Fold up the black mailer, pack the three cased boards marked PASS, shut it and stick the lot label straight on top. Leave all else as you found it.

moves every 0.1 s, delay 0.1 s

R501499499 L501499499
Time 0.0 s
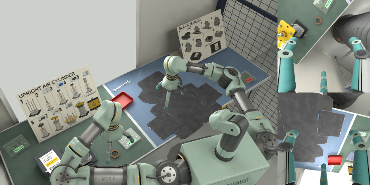C548 R550773495500600500404500472142t500418647i571541647m429541647e618727484 L480755408500600500596500528142t500582647i571459647m429459647e442724357

hold
hold
hold
L502498499
hold
hold
R502498499
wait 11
R501499499
R500499499500501501500
R499500498
R497501497500502502500
R496502496500503503500
R493503495499505505500e500502500
R491504494499506506500
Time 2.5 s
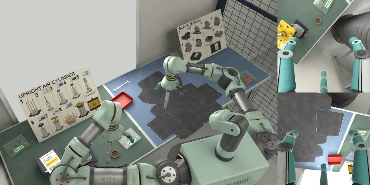C548 R548774494497600500403497475142t500418647i571541647m429541647e618728484 L480755408500600500596500528142t500582647i571459647m429459647e442724357

R489504493499507507500
R487504493499508508500e501504500
R484505492499510509500e501504500
R482506492498511510500e502505500
R480505491498511512500e501508501
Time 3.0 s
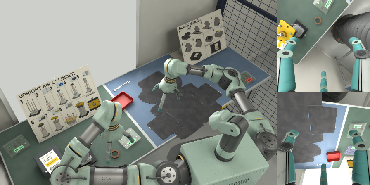C548 R542776492487599499402487487142t500418647i571541647m429541647e619729484 L480755408500600500596500528142t500582647i571459647m429459647e442724357

R478505491498511513500e501508501
R476504492498512515500e504508501
R475504493498513516500e504507501
R474503495498513518500e505511502
R473501497498513519500e506510501 Le500499501
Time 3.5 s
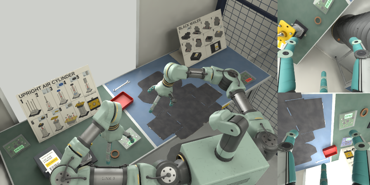C548 R531779489466594500406466505142t500418647i571541647m429541647e620731485 L480755408500600500596500528142t500582647i571459647m429459647e442724357

R473499499498513521500e507511502
R474498502499513522500e509511502
R475495506499513524500e512509502
R477491510501512525500e515507503
R480489513502511526500e517508502 Le500501502
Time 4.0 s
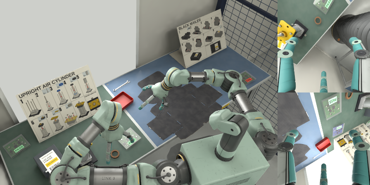C548 R520778491443582506420443519142t500418647i571541647m429541647e624734485 L480755408500600500596500528142t500582647i571459647m429459647e442724357

R484485515503509527500e519508502
R488481517504507529500e523509501
R492478516505505529500e524507502
R496473514506502530500e526506501 Le499502502
R500470509507499529500e526503501
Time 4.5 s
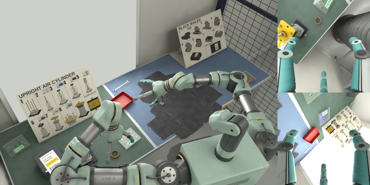C548 R514769498417552517451415522142t500418647i571541647m429541647e633737486 L480755408500600500596500528142t500582647i571459647m429459647e442724357

R503466503507495528500e525502500 Le500498501
R506464496508491526500e523498500
R509463489508488524500e522496500
R511462482508484522500e521494500
R513464475508481519500e519492499 Le500499501
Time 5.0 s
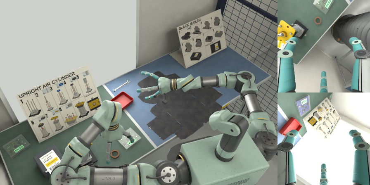C548 R515756497403523511478403510142t500418647i571541647m429541647e642736486 L480755408500600500596500528142t500582647i571459647m429459647e442724357

R516465470509479515500e517488499
R518470465509477511500e517485498
R521475463509476507500e514484498
R524483461509475503500e512485498
R527491462510475498500e513483497
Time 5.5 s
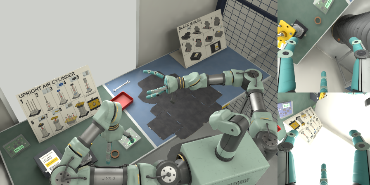C548 R523744482402509481492401492142t500418647i571541647m429541647e649731485 L480755408500600500596500528142t500582647i571459647m429459647e442724357

R530500463510475494500e512483497
R534509467510476489500e510485497
R537516471510478485500e512483496
R540522477511480481500e511484496
R543528483511482478500e510484496
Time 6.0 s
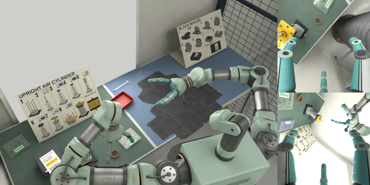C548 R536750470415528456481405476142t500418647i571541647m429541647e654724484 L480755408500600500596500528142t500582647i571459647m429459647e442724357

R546530490511485476500e509485496
R547532497511488474500e509486496
R549533504512492472500e510485495
R550533510512495471500e510487495
R551530515512498470500e509487495
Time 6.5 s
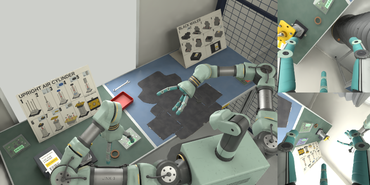C548 R552762469434558451458419460142t500418647i571541647m429541647e659719482 L481755408500600500596500528142t500582647i571459647m429459647e442724357

R551527520512501471500e509488495
R550523524513503471500e508487495
R549520526513506473500e508488495
R548517528513508474500e506490496
R547513528512509475500e506491496
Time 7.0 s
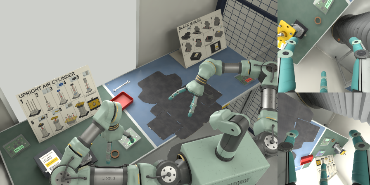C548 R572773478459584465430447452142t500418647i571541647m429541647e663714480 L480755408500600500596500528142t500582647i571459647m429459647e442724357

R545509528512510477500e505492496
R542506528512511479500e505492496
R539503526512511481500e505492496
R537501525511511483500e503493497
R534499522510511484500e504494497
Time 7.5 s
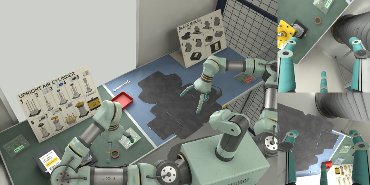C548 R588776490481597483413476457142t500418647i571541647m429541647e666711478 L480755408500600500596500528142t500582647i571459647m429459647e442724357

R531498520509511486500e502496498
R527497518509510488500e502495498
R523496516508509490500e502496498
R519496513507508492500e502496498
R516496510506507494500e501498499
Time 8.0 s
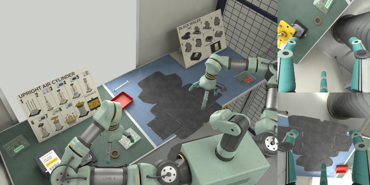C548 R599775497495600496405494468142t500418647i571541647m429541647e668709477 L481755408500600500596500528142t500582647i571459647m429459647e442724357

R513497507504505495500
R510497505503503497500
R506498502502502498500
hold
hold
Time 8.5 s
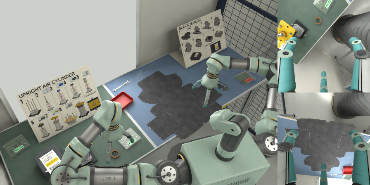C548 R602775500500600500404500473142t500418647i571541647m429541647e669709476 L481755408500600500596500528142t500582647i571459647m429459647e442724357

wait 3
R502498499
hold
hold
R498504504500499500500t500508500i493496500m507496500 L505508514500485500500t500492500i493504500m507504500
R495511510499499501500t500512500i490494500m510494500 L509517529500470499500t500488500i489506500m510506500
R491517516499498502500t500511500i490494500m510494500 L512526543500456498500t500489500i490506500m510506500
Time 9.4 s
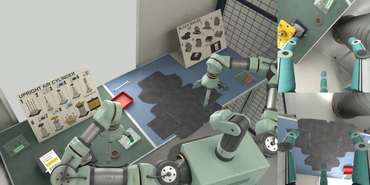C548 R602776501500600500404500472128t500428647i563536647m437536647e668709477 L482758412501600500590500543129t500573647i562464647m437464647e442724359

R490520519499498502500t500509499i491495499m509495499 L513529549501451498500t500491500i491505500m509505500
R489520519499497502500t500506500i491495500m509495500 L514530550501449498500t500494500i490506500m510506500
R489519519500497502500t500505500i490495500m510495500 L514530549501448498500t500495500i490506500m510506500
R490518518500497502500t500505500i490494500m510494500 L515530548500448498500t500495500i491506500m509505500e504510546
R489519518500498503500t500507500i490494500m510494500 L514530548500448497500t500493500i490506500m510506500
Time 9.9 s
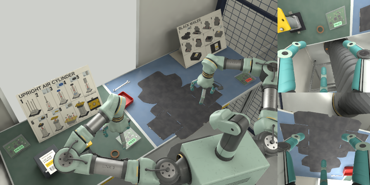C548 R597783508497600498405497469103t500437647i550529647m450529647e663714480 L486768430503600501549498587104t500564647i550471647m450471647e442727376

R490519518500498503500t500508500i490494500m510494500 L514530549500448497500t500492500i490506500m510506500
R489520519499498502500t500508500i490494498m510494498 L514530550500448497500t500492500i490506499m510506500
R489519519500497502500t500508500i490494494m510494494 L514530550499448497500t500492500i490506494m510506495
R489519519499497502500t500508500i490494490m510494490 L514530550499448497500t500492500i489506490m511506490
R489519518t500509500i489493488m511493488 L514530549498448497500t500492500i489506488m511506487
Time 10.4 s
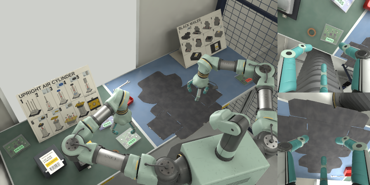C548 R592792517494600497406494465067t500450647i532519639m468519639e657720483 L492782451506600502476499597067t500550647i532482640m468482640e445733393

R490519518500498502500t500511495i496498494m504498494 L514530548498448497500t500489495i495503493m508505490
R489519518500498502500t500512491i496498495m504498495 L514530549498448497500t500488492i497502495m503502495
R490519518500498503500t500512488i498499498m502499498 L514530549498449497500t500488489i498501498m502501499
R489519518500497503500t500512492i497498498m503498498 L514530549498449497500t500489492i499500499m502501499
R489519518t500512498i489494494m511494494 L514530549497449496500t500491498i493504496m509505496
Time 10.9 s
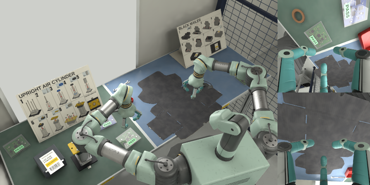C548 R588799523492600496407491463047t500467635i527515633m473515633e650727485 L496792468508600503425504565047t500533636i527485633m474485633e452744408

R489519518500497502500t500499501i499500500m501500500 L514530549497448496500t500504503i499500499m500500499
R489519519500498502500t500498498 L513530549496448496500t500502500m498499501
R489519519499498502500t500498497i503501502m497501502 L513530548496448496500t500499496
R489519518499498502500t500506497i492495496m508495496 L513530548496449496500t500492495i492505497m507504497
R489519518499497502500t500499500i501501500m499501500 L514530548496449496500t500500499i501500501m499499500
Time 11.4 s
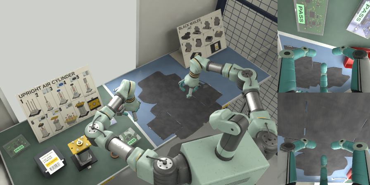C548 R584807531489599494409488460039t500471633i523513631m477513631e640734486 L501804488511599504401511502041t500530634i524486632m476486632e464754422

R490518517500497502500t500499499i503502501m497502501 L513529546496452496500t500496497i497502499m503502498
R493513512 L510521534497464497500t500501499i505497502m496497502
R496507506 Li503498501
L503504506500491500500t500502500
hold
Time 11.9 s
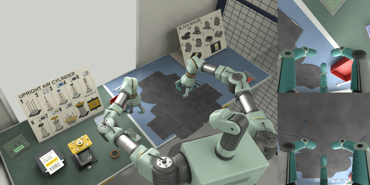C548 R581812536488599493410486458043t500470632i526515632m474515632e633738486 L504812500513599505410514459043t500529633i525485632m475485633e474761430

Lm499500500
hold
hold
B500494503
B501483509
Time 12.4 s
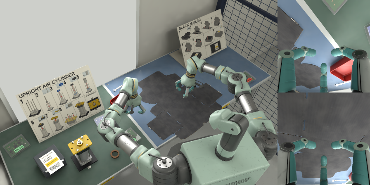C548 R581812536488599494410487458044t500470632i526515632m474515632e633738486 L505813500513599506410514458044t500530632i526485632m474485633e474761430

B502469517
B503457523
B504447527
R504499499500500501500 B505440531
B506435535
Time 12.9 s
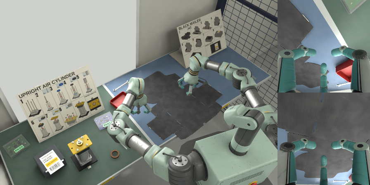C548 R590812544488599493415486450044t500470632i526515632m474515632e644739498 L517812502512599507414514450044t500530632i526485632m474485633e491761429

B506432537
B506432536
B505435534
B505440532
B504448528
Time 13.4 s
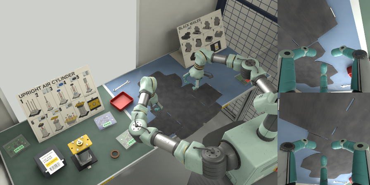C548 R598812555489599491421486440044t500470632i526515632m474515632e659738516 L531812504511599508421513441044t500530632i526485632m474485633e515761429

B503458523
L498499498 B502469516
B501482509
hold
R499498497
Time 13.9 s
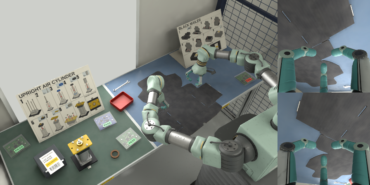C548 R601812560489599491424486437044t500470632i526515632m474515632e664738525 L537812506510599509424513437044t500530632i526485632m474485633e524761430

hold
hold
hold
hold
hold
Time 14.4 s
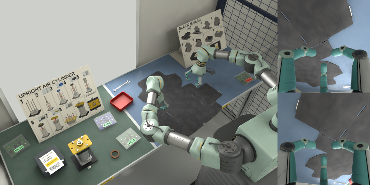C548 R601812560489599491424486437044t500470632i526515632m474515632e664738525 L536812506510599509424514437044t500530632i526485632m474485633e524761430

hold
hold
R500506498 L500506498
R500514498 L500514498
R500522498 L500521498
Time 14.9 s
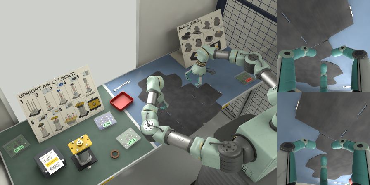C548 R601814560489599491424486437044t500470632i526515632m474515632e664739525 L536814506511599509424514437044t500530632i526485632m474485633e525762430

R499525497 L500524498
R499525497 L499525498
R499523497 L499524498
R500517498 L500517498
hold
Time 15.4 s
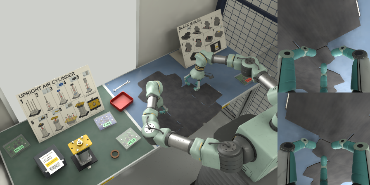C548 R600823559489599491424486437044t500470632i526515632m474515632e661746523 L536824505511599509424514437044t500530632i526485632m474485633e526767429

R501503498
hold
Rt500500501
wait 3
L501498498
hold
hold
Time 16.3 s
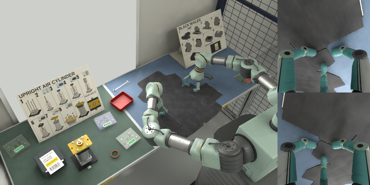C548 R600824559490599491424486437043t500470632i526515632m474515632e661746523 L536824505510599509424514437044t500530632i526485632m474485633e526767429

L501498499
Rt500499501
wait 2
R501501498 L501500499
R501503498 L501502499
hold
R501503498
hold
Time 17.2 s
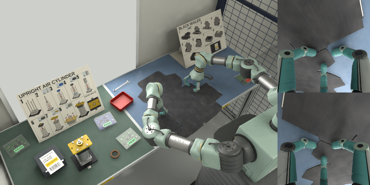C548 R600824559490599491424487437043t500470632i526515632m474515632e660747523 L536825505510599509424514437044t500530632i526485632m474485633e526768429

hold
R499501496t500499502 L503500501t500501501
R498500495 L505498502
R496498493 L506497504t500501502
R496498493t500499502 L506496505
